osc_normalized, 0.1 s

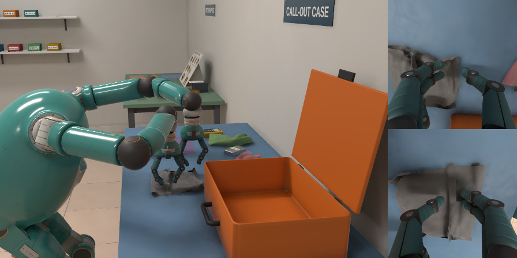R 452 -175 835, -1 -1 -100, -100 0 1, 30, tips 0 -24 145, 12 23 146, -12 23 146. L 558 -53 854, 0 0 -100, 100 1 0, 30, tips 0 25 145, 12 -23 146, -12 -23 146. Base. Camera 346 -1591 1419, 13 95 -27, 99 -14 -1

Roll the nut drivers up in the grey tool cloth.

[0.025, 0.002, -0.002, 0.000, 0.000, 0.000, 0.52, 0.000, 0.000, 0.000, 0.000, 0.000, 0.000, 0.000, 0.000, 0.000, 0.004, 0.000, 0.000, 0.000, 0.000, 0.000, 0.52, 0.000, 0.000, 0.000, 0.000, 0.000, 0.000, 0.000, 0.000, 0.000, 0.000, 0.000, 0.000]
